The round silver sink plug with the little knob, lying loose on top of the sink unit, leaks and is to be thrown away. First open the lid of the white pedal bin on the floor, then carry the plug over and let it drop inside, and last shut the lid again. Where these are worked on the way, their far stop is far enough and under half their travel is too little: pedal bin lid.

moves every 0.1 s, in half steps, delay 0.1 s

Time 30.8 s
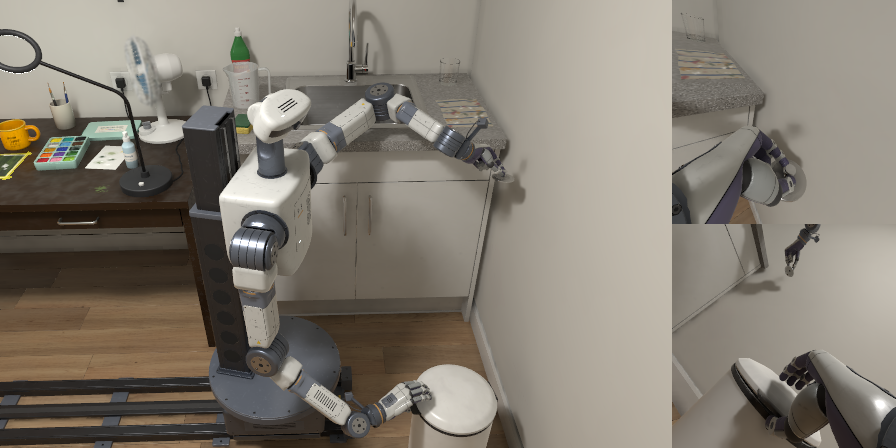C536 R559847510576558530547419535052t515513625i521579626m504580625r488580622l472582609e451792506 L626715617571564470469491405004t515466624i515437625m506455563r490457556l478458550e536682674

R518420501499498506500t500504499i500498499m500499499r500494500l500493500e461494459
R525408504499496506500t500510499i500495499m500497499e470490436
R535398507499496508500t501519497i500490498m500495499l500495500e486486425
R546394509500496510500t502530494i500486498m500493499e506482418
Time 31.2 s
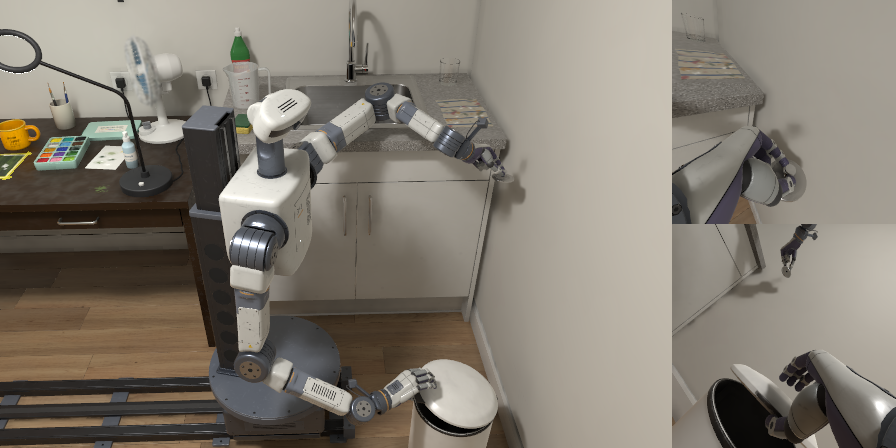C536 R562832511572562531551422537048t516514624i521577625m504579625r488576622l472577609e443791498 L626715617571564470469491405004t515466624i515437625m506455563r490457556l478458550e536682674

R558394511500496510500t502527493i500488498m500494499e533476412
R567398512499496508500t501514496i500495499m500497499e556468404
R575406513499496508500t498480504i500509502m500501501l500501500e578460403
R585416513498496510500t497472506e599450408
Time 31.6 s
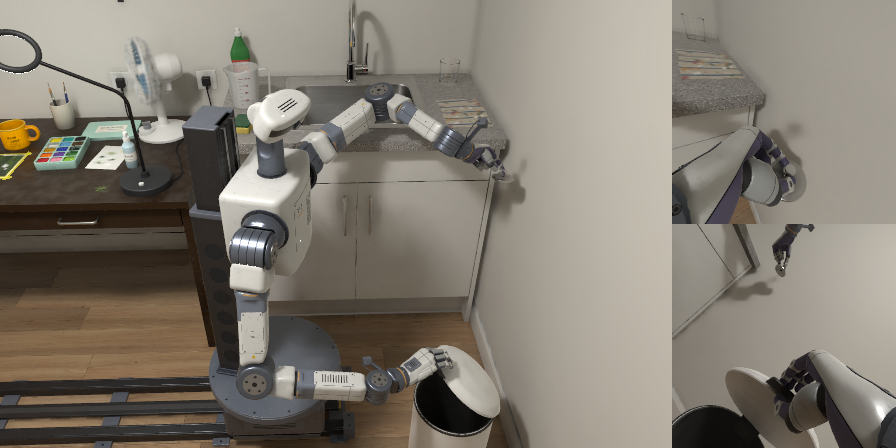C536 R572812513567567532555426539012t517541619i521563623m504572624r488574622l472576609e448787481 L626715617571564471469491405004t515466624i515437625m506455563r490457556l478458550e536682674

R593428514498496510500t497472505e612446428
R604442516498496510500t498484501
R606456520500498510500
R613466521500498510500t499500500
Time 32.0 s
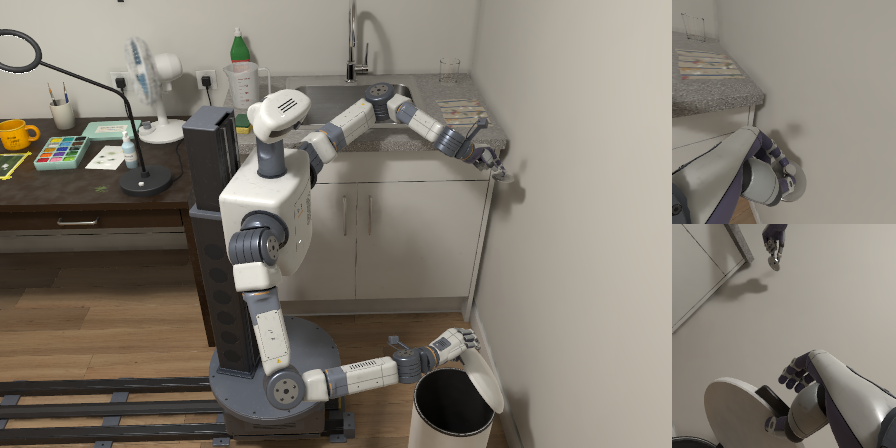C536 R590798516561572533558431542049t515509625i521573625m504573625r488574622l472576609e469777466 L626715617571564471469491405004t515466624i515437625m506455563r490457556l478458550e536682674

R608476520497496509500t499505500
R600488519497496509500t499508500
R588494517497498507500t499509499
R573500513497498507500t500509499
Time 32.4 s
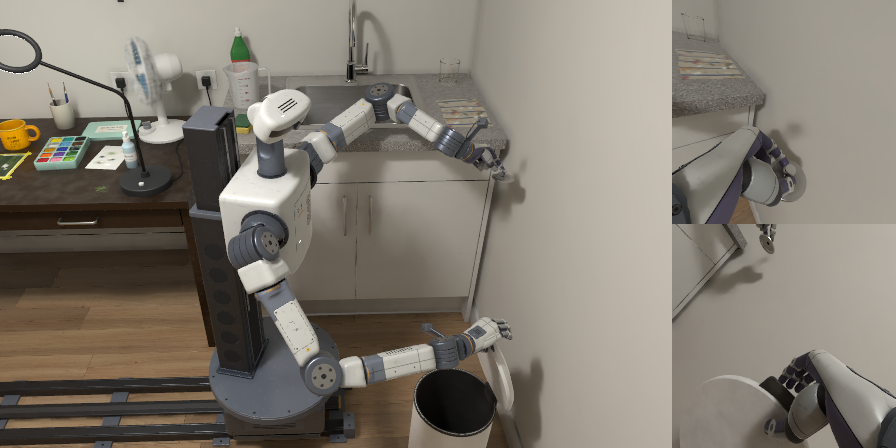C536 R609793519556576533561435544050t514509625i521574625m504573625r488574622l472577609e491770473 L626715617571564471469491405004t515466624i515437625m506455563r490457556l478458550e536682674

R556502512t501508499
R542504508499500504500t501507500
R527506506
Rt500501500
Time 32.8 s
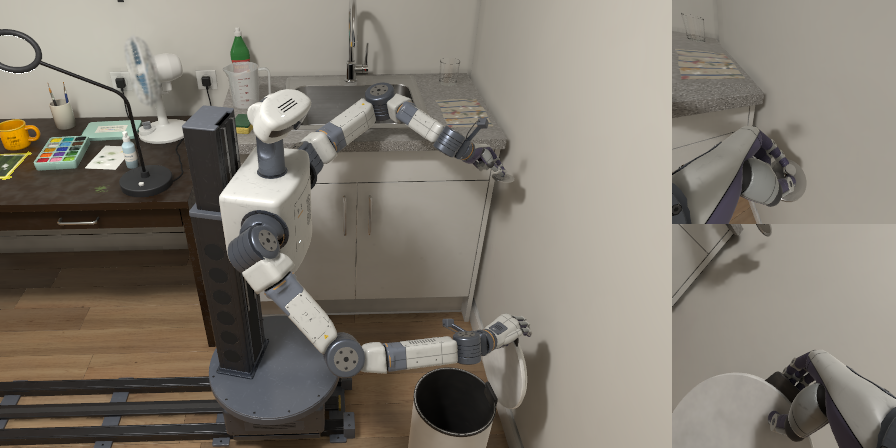C536 R623794522553578533564438546039t515520624i521574625m504573625r488574622l472577609e504765482 L626715617571564471469491405004t515466624i515437625m506455563r490457556l478458550e536682674

hold
Rt499501500
hold
L500504498
L495522483497498505500
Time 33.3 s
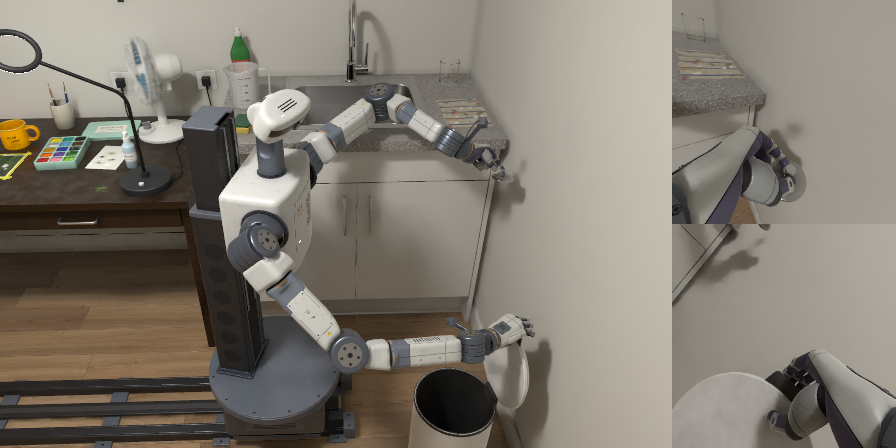C536 R625794523552579533564439546039t516519624i521574625m504573625r488574622l472577609e505764483 L626715617571564470469491405004t515466624i515437625m506455563r490457556l478458550e536682674

L489544465491496509500
L484564450488496512500
L483574444488496514500
Rt498502500 L480584436486496514500
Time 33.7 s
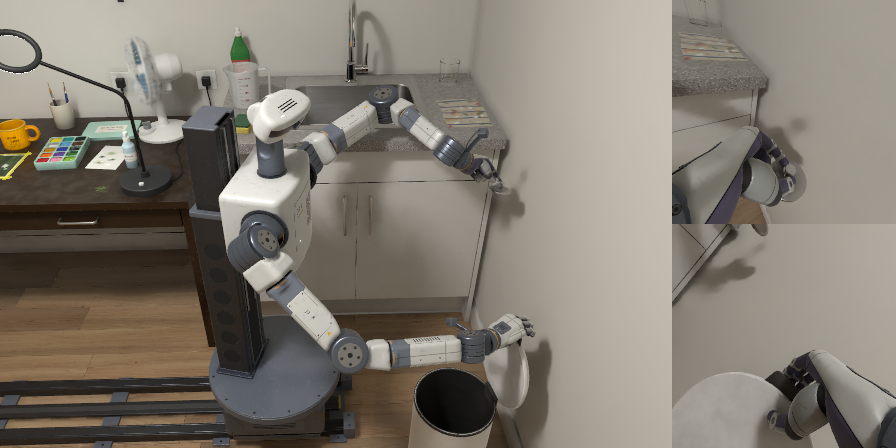C536 R625794523552579532564439546039t516519625i521574625m504573625r488574622l472577609e505764483 L623724610568566468472483405004t515466624i515437625m506455563r490457556l478458550e539683671

L477590431486496516500
L477590429486498516500e533522454
Rt498503499 L477590431488500514500
L477590431488502514500
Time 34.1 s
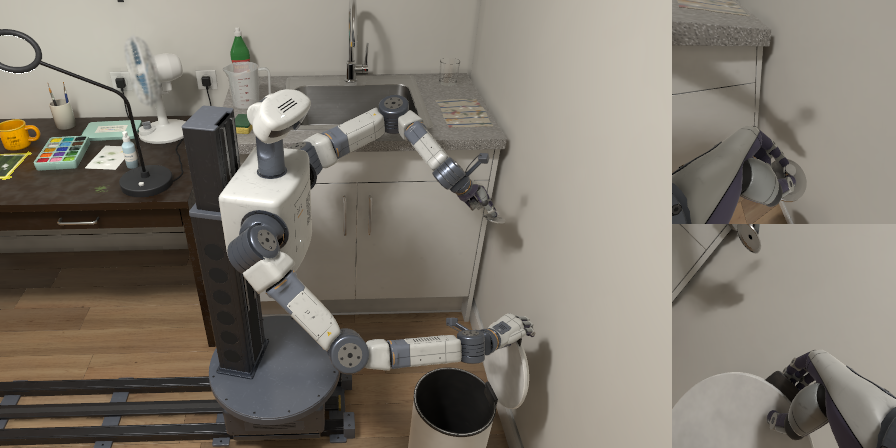C536 R625794523552579532564439546039t516519625i521574625m504573625r488574622l472577609e505764483 L619739598563569464476474407004t515466624i515437625m506455563r490457556l478458550e546688662

L475592431490504514500
L475590429490506512500
Rt498503500 L475590429492508511500
L475590431491510509500
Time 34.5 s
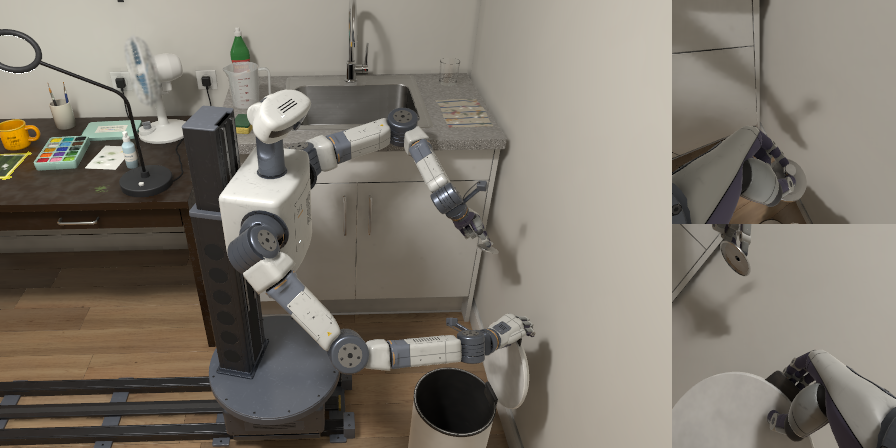C536 R625794523552579532564439546039t515519624i521574625m504573625r488574622l472577609e505765483 L613759582555572457477464410004t515466624i515437625m506455563r490457556l478458550e552695653

L475590431493512509500e519540455
Rt498504500 L475590431493516507500e517542453
L473588431493518507500
Rt497504500 L473592431493520507500
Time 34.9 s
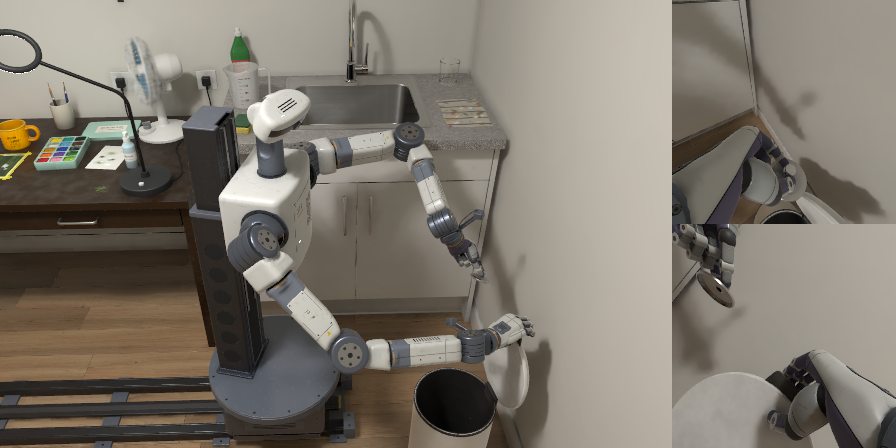C536 R625794523552579532564439546039t515519625i521574625m504573625r488574622l472577609e505764483 L608777568546572449471458414004t515466624i515437625m506455563r490457556l478458550e556704644

L473590431493522505500
L475590429494524503500
L473588431494526503500
Rt497504499 L473590429494528501500
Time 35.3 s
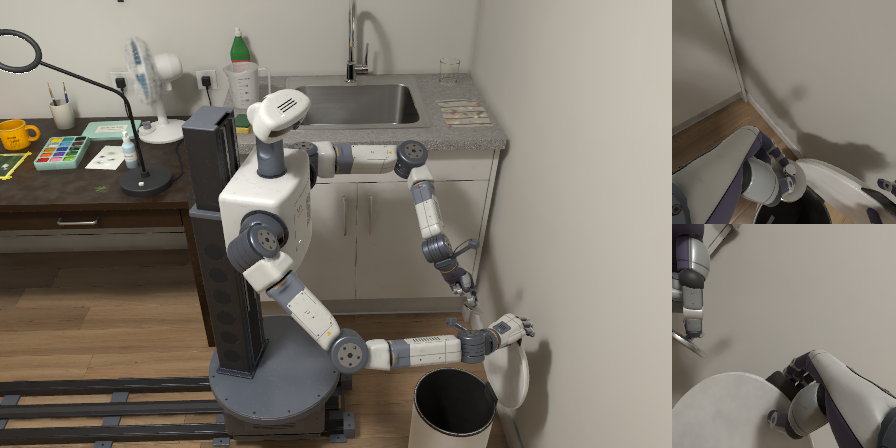C536 R625794523552579532564439546039t515519625i521574625m504573625r488574622l472577609e505764483 L602795553536572440460454421004t515466624i515437625m506455563r490457556l478458550e558715635

L474590433494530501500
L473592431494534499500t502482493i504520492e493554453
R502500500 L475590431491536497500e490554451
L475590429491536497500
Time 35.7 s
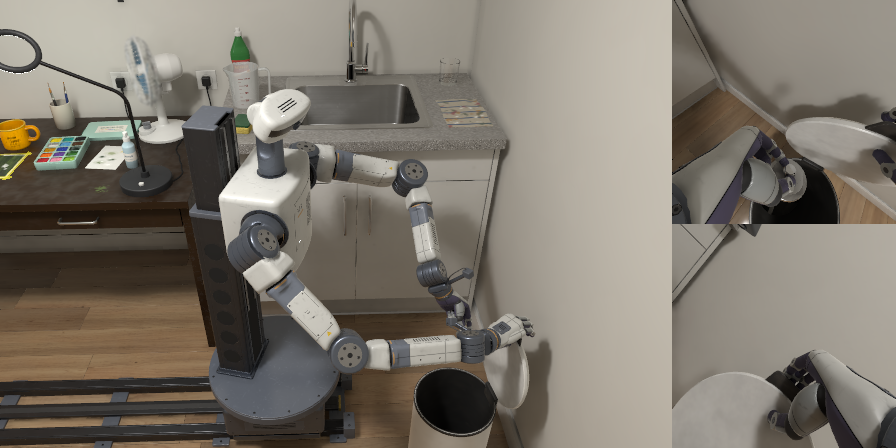C536 R625794523552579532565439546039t515520624i521574625m504573625r488574622l472577609e505764483 L597811541524569432447451431004t515466624i516437625m506455563r490457556l478458550e557726626

L475590431491538497500
L478586435491538495500
L481582440491534493500
L484572446493528495500t504481493
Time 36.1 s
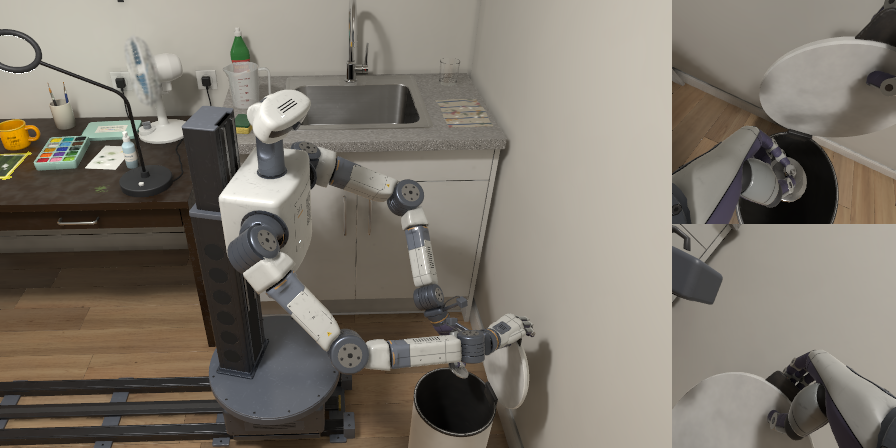C536 R625794523552579532565439546039t515519624i521574625m504573625r488574622l472577609e505764483 L591830525504564423428449453005t514466624i517438625m506455563r490457556l478458550e554738616

Rt497505499 L489562453495522497500
L494548462495514497500e468546462
L496540472498508498500t503485495i501514495e469542470
L498522486t501495499i500505499e481524483
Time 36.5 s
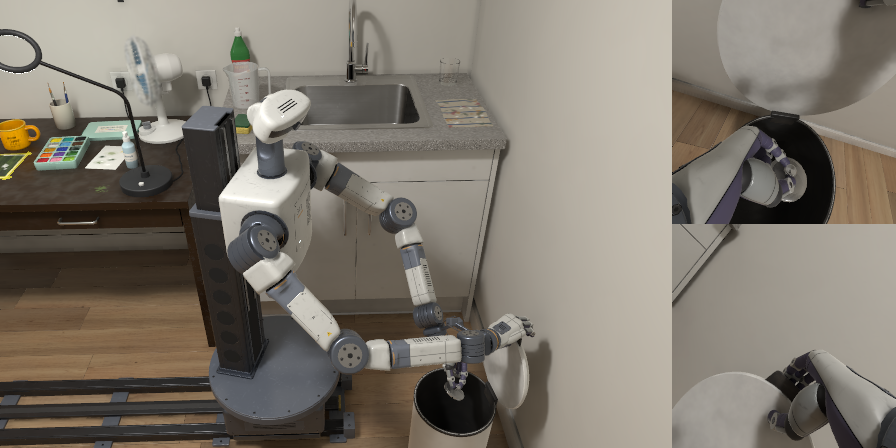C536 R625794523552579532565439546039t515520624i521574625m504573625r488574622l472577609e505764483 L588842516495561421421449465005t515466624i517438625m506455563r490457556l478458550e547748606

Lt499501500i500499500e495506491
L502500500t500503500i501497500
Lt500505500i501496500
Lt500512500i499490500m500501505r500500503l500502504
